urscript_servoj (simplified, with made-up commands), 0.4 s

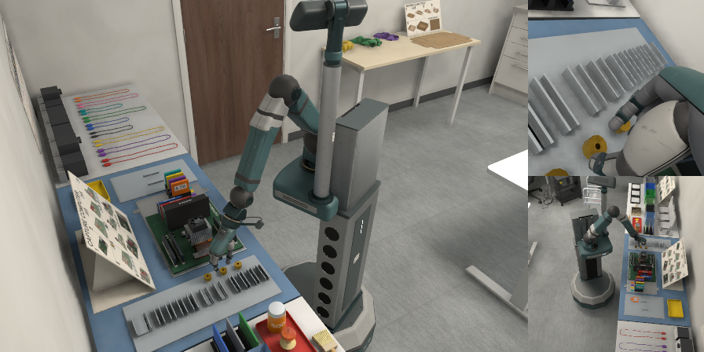R joints -86 32 119 -9 0, 87 529 50, 0 0 -100, 8 100 0, 18, tips 15 24 125, 15 70 126, 6 43 74. Torso joints 602. Base. Camera -608 1209 1064, 50 -65 -57, -80 -61 -1
servoj([-1.4923, 0.5637, 2.0800, -0.1493, -0.0027])
rq_move(207)
set_thumb([0.015, 0.024, 0.125])
set_index([0.015, 0.070, 0.126])
set_middle([0.006, 0.043, 0.074])
set_torso([0.602])
set_base([0.000, 0.000, 0.0000])

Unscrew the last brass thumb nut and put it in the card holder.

servoj([-1.4928, 0.5333, 2.0818, -0.1189, -0.0024])
rq_move(208)
set_index([0.015, 0.070, 0.125])
set_middle([0.006, 0.044, 0.074])
set_base([0.000, 0.000, -0.0002])
